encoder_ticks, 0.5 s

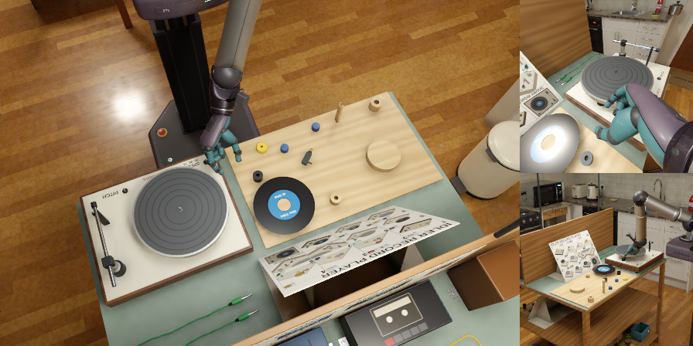R joints -36 65 -26 116 37 -32 76, 553 5 144, 57 21 -79, 34 -94 -1, 27, tips 15 18 124, 15 76 125, 7 44 74, -10 40 66, -22 39 59. Torso joints 908. Base. Camera 1055 -77 1161, -40 13 -91, 33 94 0
1641,2786,1748,3365,2473,1689,2909,27,15,18,124,15,76,125,7,44,74,-10,40,66,-22,39,59,908,0,0,2048

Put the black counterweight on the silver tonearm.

1586,2972,1845,3296,2544,1506,2994,27,15,18,124,15,75,125,7,44,74,-10,40,66,-21,39,59,908,0,0,2048
